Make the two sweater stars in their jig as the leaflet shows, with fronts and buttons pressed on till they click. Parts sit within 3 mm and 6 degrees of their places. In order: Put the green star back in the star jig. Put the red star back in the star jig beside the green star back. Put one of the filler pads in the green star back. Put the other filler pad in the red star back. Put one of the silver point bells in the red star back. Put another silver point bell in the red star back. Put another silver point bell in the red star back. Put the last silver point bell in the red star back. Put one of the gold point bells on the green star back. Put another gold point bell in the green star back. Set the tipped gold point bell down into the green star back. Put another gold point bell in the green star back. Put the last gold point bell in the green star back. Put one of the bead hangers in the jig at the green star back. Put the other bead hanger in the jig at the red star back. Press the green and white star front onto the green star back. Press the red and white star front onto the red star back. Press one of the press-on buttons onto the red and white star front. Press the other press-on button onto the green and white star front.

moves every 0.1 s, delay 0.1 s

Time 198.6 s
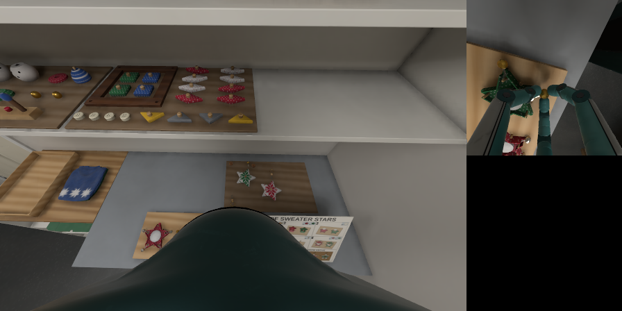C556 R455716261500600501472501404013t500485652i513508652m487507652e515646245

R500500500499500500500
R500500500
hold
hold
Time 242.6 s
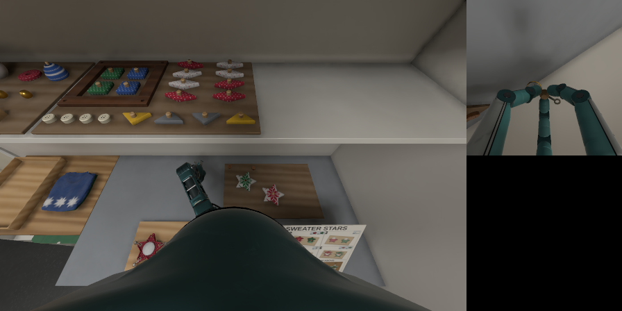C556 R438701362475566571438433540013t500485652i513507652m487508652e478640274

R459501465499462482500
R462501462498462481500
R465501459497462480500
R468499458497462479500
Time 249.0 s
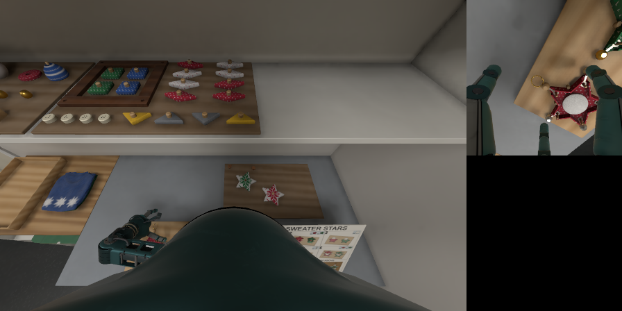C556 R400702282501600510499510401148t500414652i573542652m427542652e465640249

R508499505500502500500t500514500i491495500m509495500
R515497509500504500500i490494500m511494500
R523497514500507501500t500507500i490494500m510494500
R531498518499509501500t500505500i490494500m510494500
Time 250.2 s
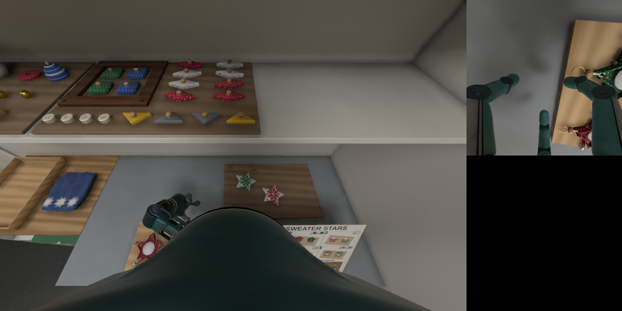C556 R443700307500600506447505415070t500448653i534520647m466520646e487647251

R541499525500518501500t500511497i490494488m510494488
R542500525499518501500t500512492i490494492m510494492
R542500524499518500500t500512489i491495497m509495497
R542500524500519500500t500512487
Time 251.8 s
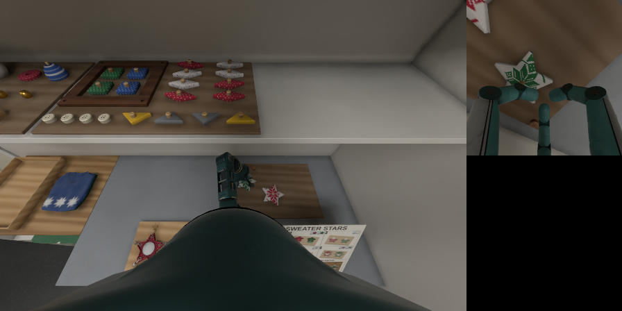C556 R510703346500600500400500493021t500481636i516509636m484509636e496640279

R518506511500506500500
R512506507500504500500
R508505505
R505504503500502499500
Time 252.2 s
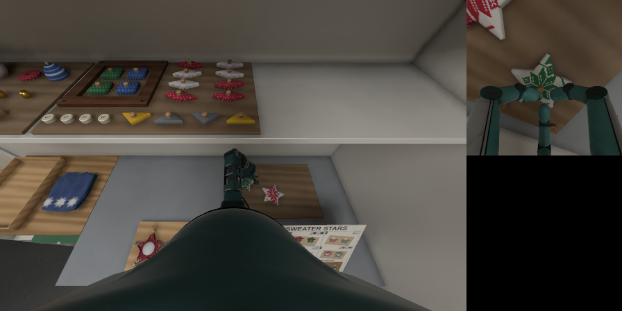C556 R517706350500600500400500500021t500481636i516510636m483510636e498637285

R503503502
hold
hold
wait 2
R500507500
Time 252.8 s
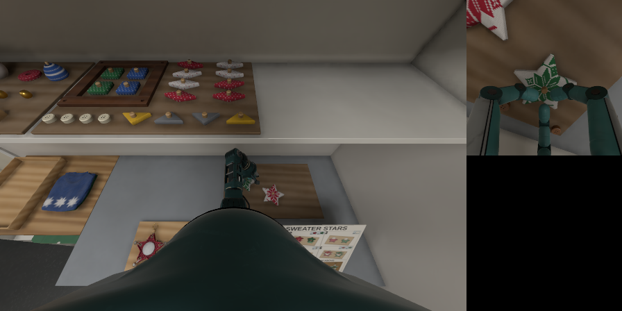C556 R517707350500600500400500501021t500481636i517510636m483510636e499637285

R500514500
R500514500
R500512500
R500508500501500501500
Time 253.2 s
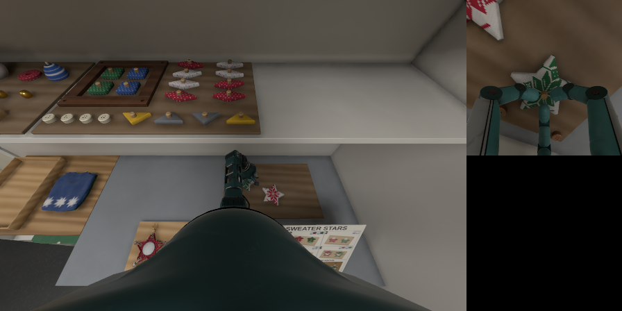C556 R517712350500600500400500501021t500481636i517510636m483510636e499636287

R500504500
R500502500
hold
hold
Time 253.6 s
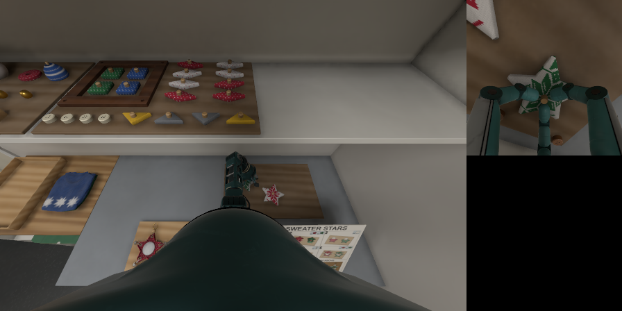C556 R517713350499600500400499501021t500481636i517510636m483510636e499636287

Rt500505500i496498500m504498500
hold
Ri496498500m504498500
Rt500504500i496498500m504498500
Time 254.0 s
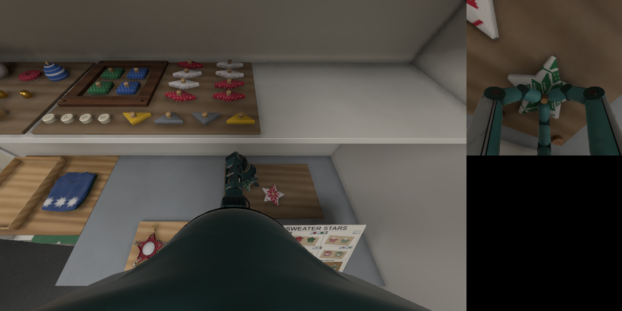C556 R517714350499600500400499501012t500486636i513507636m487507636e499636287

Ri496498500m504498500
Rt500499500i496498500m504498500
Rt500500499i498499498m502499498
Rt500504497i494496495m507496495
Rt500509494i489494491m511494491
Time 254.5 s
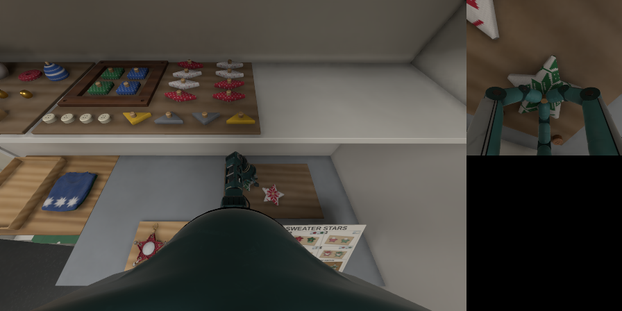C556 R517714350499600500400499501008t500487635i510506636m489506636e499636287

Ri489493491m512493491
R501499500
R501496500
R500492500m511493491
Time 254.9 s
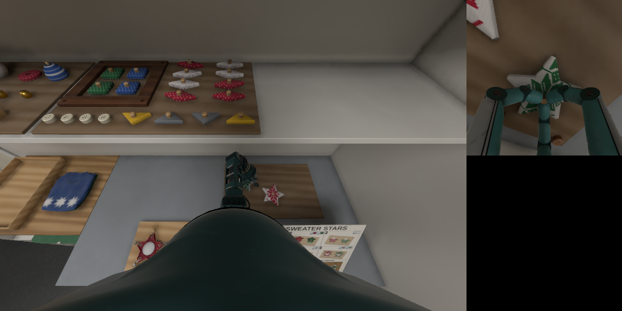C556 R517713350499600500400499501007t500488635i510506635m490506636e499636287

R500489500
R500489500
R500491500
R500495500
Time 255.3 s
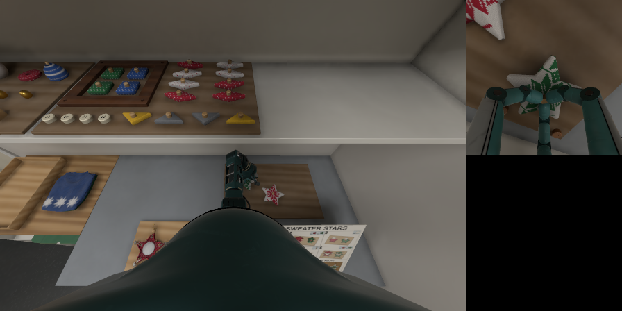C556 R517708350499600501400499501007t500488635i510506635m490506636e499637285

R500498500
hold
hold
R497492496500498500500
R492484490500494500500
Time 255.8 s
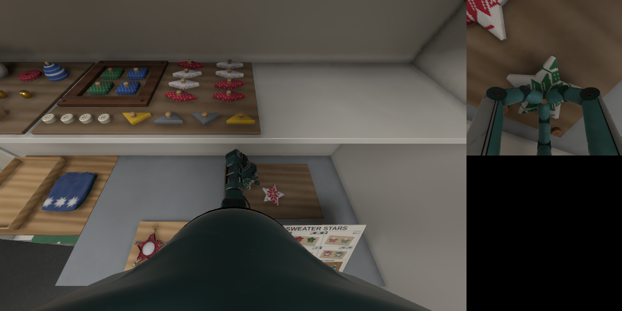C556 R517707349499600500400499500007t500488635i510506635m490506636e499638284

R480481476500488500500
R468482462500483500500
R461486452500478500500
R458491449500475500500
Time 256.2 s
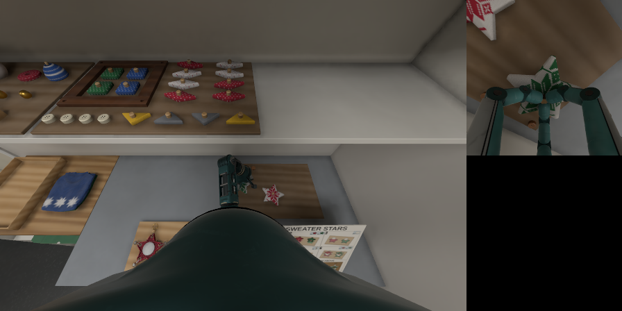C556 R505699335500600501403500476007t500488635i510506635m490506636e496645265

R457495447499472500500
R457497448499471500500
R457499448499470500500
R457500447499469501500
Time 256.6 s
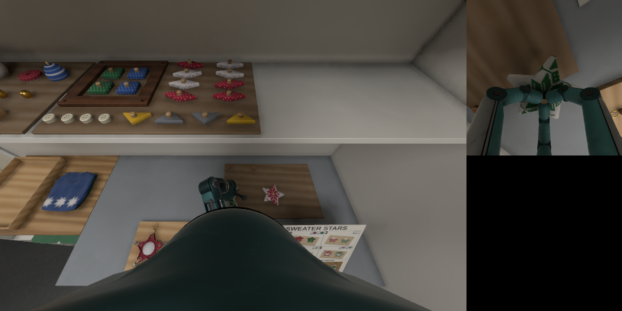C556 R484698310501600501425501434007t500488635i510506635m490506636e499647242

R457501448499469501500
R457501448499470501500
R457502449499471501500
R458502449499472501500
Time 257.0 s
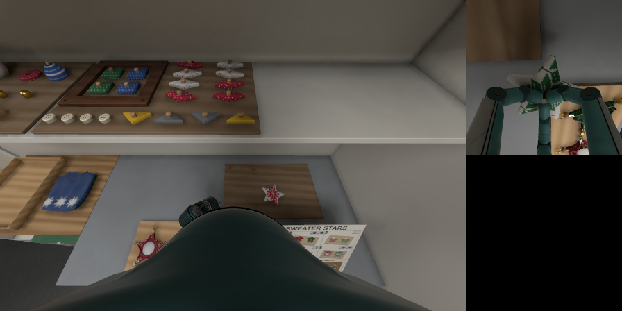C556 R466698289501600501460501408007t500488635i510506635m490506636e511646234

R458503450499474501500
R460504452499476501500
R465504457498480501500
R470504464498485501500
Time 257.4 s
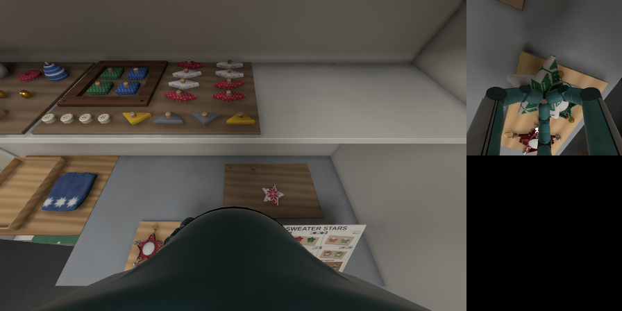C556 R452699271501600501489501401007t500488635i510506635m490506636e514646241

R477506474499490500500
R485507482499493500500
R492505490499496501500
R496502496
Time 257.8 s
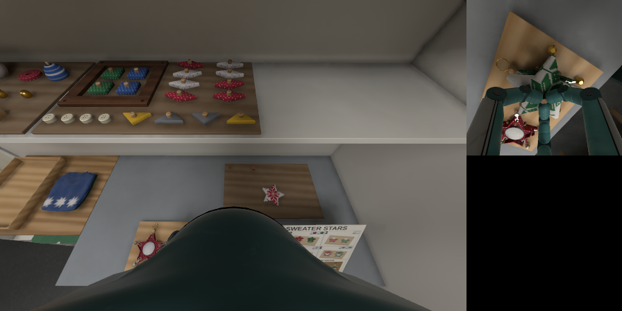C556 R445701263500600501500501400007t500488635i510506635m490506636e510647244

hold
hold
hold
R500504499t500507496i490493492m511492491
R500508499499499500500i490492492m511492491
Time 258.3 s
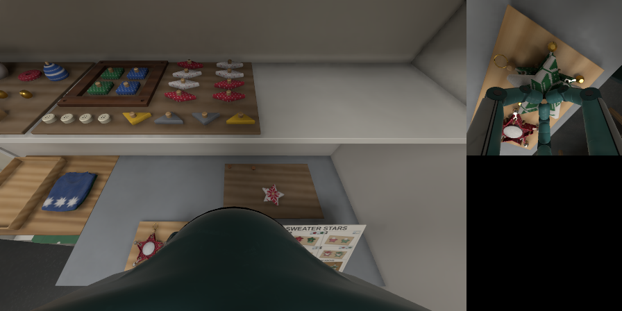C556 R444701263500600500500500400007t500488635i510506635m490506636e510647244

R501509499i490492492m511492491
R501507500500500500500i490492492m511492491
R500505500i490492491m511492491
R500504500i490492491m511492491
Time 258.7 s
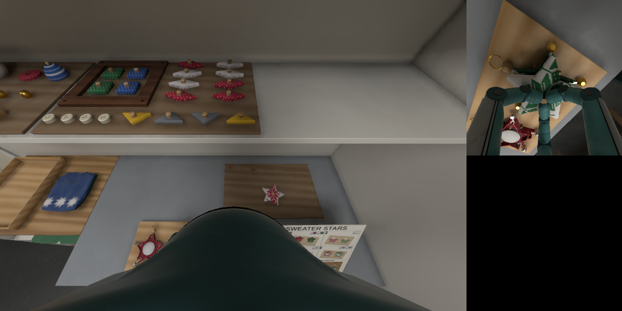C556 R444705263500600500501500400007t500488635i510506636m490506636e510647244

R500503500i490492491m511492491
R500503500i490492491m511492491
R500503500i490492491m511492490
R500502500i490492491m511492490
